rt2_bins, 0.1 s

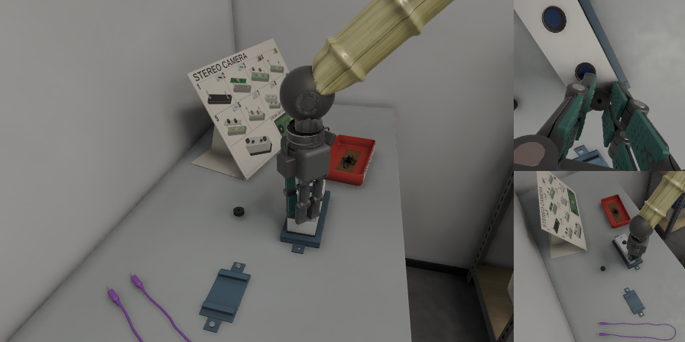R 779 -61 77, 0 0 -100, -82 58 -1, 20. Camera 610 433 498, 40 -74 -54, -89 -45 -5

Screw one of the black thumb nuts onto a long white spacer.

0 128 128 128 128 128 127 185
